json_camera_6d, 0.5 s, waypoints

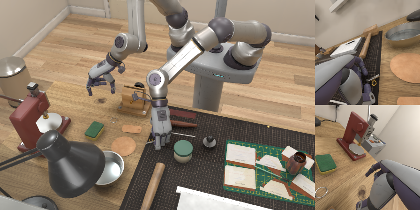R -238 -60 1226, -1 72 69, -100 4 -5, 45, tips 17 6 137, 27 99 139, 5 36 99, -11 31 88. L -7 146 1123, -10 74 67, -27 -67 69, 6, tips 17 -31 113, 25 -71 114, 6 -36 98, -11 -31 88. Camera 900, -2 -70 -71
{"right": {"position": [-0.238, -0.060, 1.226], "rotation": [0.058, 0.688, -0.723, -0.998, 0.036, -0.046], "gripper": 0.045, "thumb": [0.017, 0.006, 0.137], "index": [0.027, 0.099, 0.139], "middle": [0.005, 0.036, 0.099], "ring": [-0.011, 0.031, 0.088]}, "left": {"position": [-0.007, 0.146, 1.123], "rotation": [-0.958, 0.107, -0.268, -0.268, -0.668, 0.694], "gripper": 0.006, "thumb": [0.017, -0.031, 0.113], "index": [0.025, -0.071, 0.114], "middle": [0.006, -0.036, 0.098], "ring": [-0.011, -0.031, 0.088]}}

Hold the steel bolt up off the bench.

{"right": {"position": [-0.238, -0.060, 1.226], "rotation": [0.058, 0.688, -0.723, -0.998, 0.036, -0.046], "gripper": 0.015, "thumb": [0.017, 0.027, 0.113], "index": [0.026, 0.077, 0.114], "middle": [0.005, 0.036, 0.098], "ring": [-0.011, 0.030, 0.088]}, "left": {"position": [-0.005, 0.154, 1.130], "rotation": [-0.953, 0.118, -0.280, -0.285, -0.663, 0.692], "gripper": 0.006, "thumb": [0.017, -0.031, 0.113], "index": [0.025, -0.071, 0.114], "middle": [0.005, -0.036, 0.099], "ring": [-0.011, -0.031, 0.088]}}
